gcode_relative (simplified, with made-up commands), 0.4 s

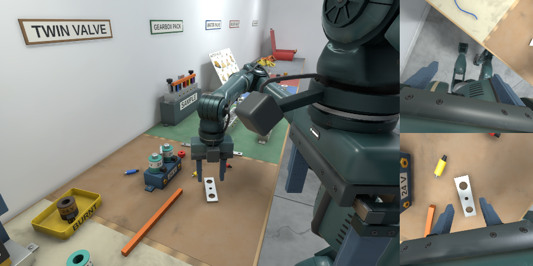R 359 -208 52, -1 0 -100, -100 -10 1, 52. L 256 133 258, 0 0 -100, 0 -100 0, 110. Base. Camera 377 313 453, 2 -89 -45, -100 -3 0

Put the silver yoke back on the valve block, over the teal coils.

T1 G91 G1 X-0.9 Y0.7 Z-27.9
